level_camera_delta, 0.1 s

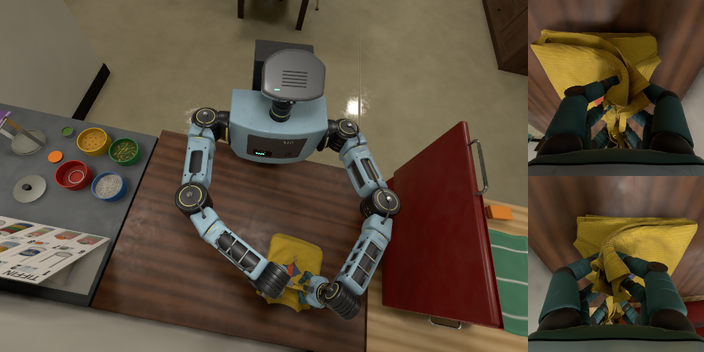R 132 885 2, 19 98 2, 26 -7 96, 3, tips 18 -18 129, 19 1 126, -19 7 129, -19 -12 129. L 228 884 -23, -15 98 11, -26 7 -96, 2, tips 19 18 129, 19 0 125, -19 -8 130, -19 12 129. Base. Camera 1783, 9 92 38, 99 -10 0

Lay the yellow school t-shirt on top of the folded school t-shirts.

R499503493502500500497t500521490i500477484m500469478r500533479 L499503493502500500498t500479490i500523484m500533477r500468479
